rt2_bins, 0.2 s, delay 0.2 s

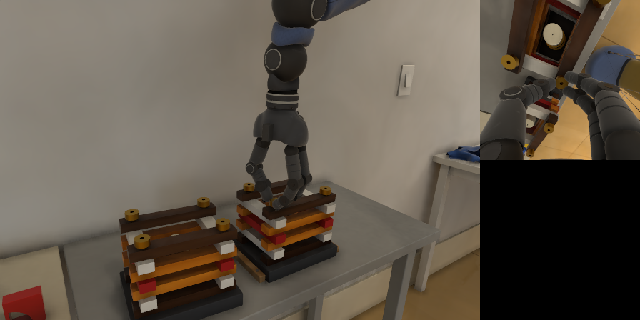R 620 -141 181, 1 1 -100, -100 -5 -1, 13, tips 0 -18 176, 15 18 178, -15 16 178. Base. Camera 261 379 456, 63 -72 -31, -75 -66 2

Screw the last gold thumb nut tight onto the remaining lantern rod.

0 127 127 128 126 128 56 254 128 130 127 128 126 128 128 128 128 128 128 128
